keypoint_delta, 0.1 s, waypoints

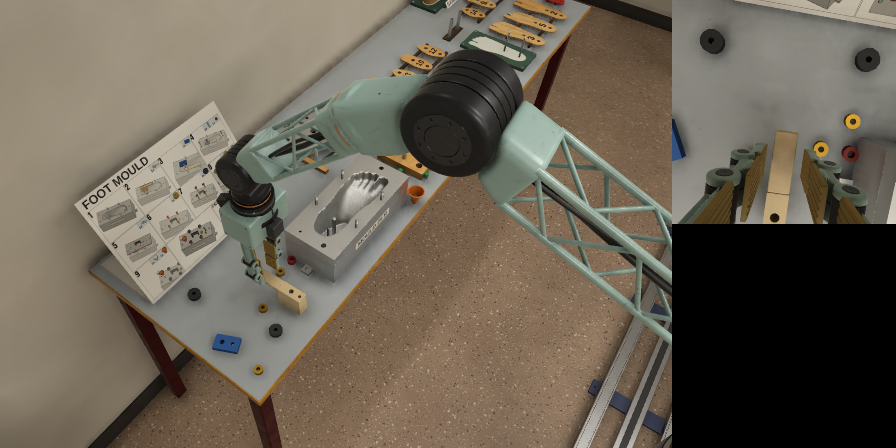R -158 1094 734, 1 100 0, 57 0 82, 41. Base. Camera 1187, 0 79 62, 100 -1 0

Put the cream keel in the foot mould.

R499514501499499500499499500 B500500500
